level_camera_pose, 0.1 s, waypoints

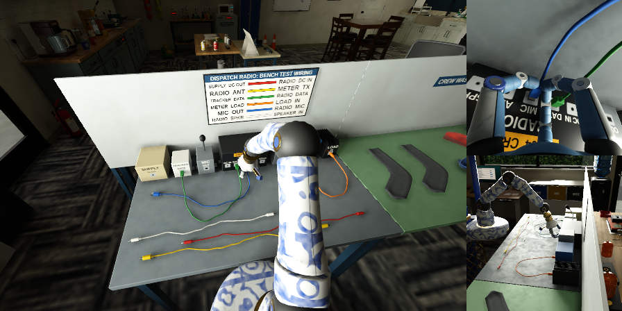R 59 694 654, -8 92 37, -100 -6 -6, 4, tips 0 -17 133, 4 0 132, -5 6 134. Base. Head -10 42. Camera 721, 0 67 74, 100 0 0
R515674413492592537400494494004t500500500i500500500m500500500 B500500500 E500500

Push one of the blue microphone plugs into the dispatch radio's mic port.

R515672414489592537401491494000t500506497i494499496m506493495 E501500
